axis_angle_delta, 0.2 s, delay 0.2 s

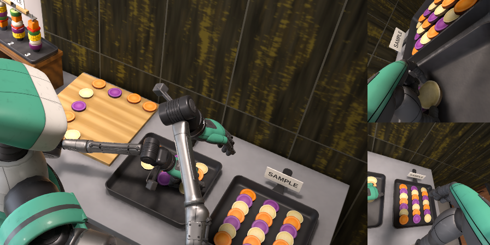R 436 -156 396, 0 0 -100, 100 0 0, 96, tips 15 -12 123, 21 106 124, 4 106 125, -13 107 122, -28 104 102. L 540 5 19, 24 9 -97, -76 64 -13, 31, tips 16 -15 111, 16 -77 111, 6 -45 62, -10 -42 56, -22 -42 51. Base. Camera -120 -788 1278, 44 58 -68, 85 -52 10

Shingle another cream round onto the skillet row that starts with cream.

right position: 0.0 0.1 0.0
left position: 0.0 0.0 -0.7; rotation: -0.41 -0.46 0.79 0.9; gripper: 3.3; thumb: -0.1 0.2 0.3; index: 0.0 -0.2 0.4; middle: 0.0 0.0 0.0; ring: 0.0 0.0 0.0; little: 0.1 0.0 0.1
base: 0.0 0.0 0.0
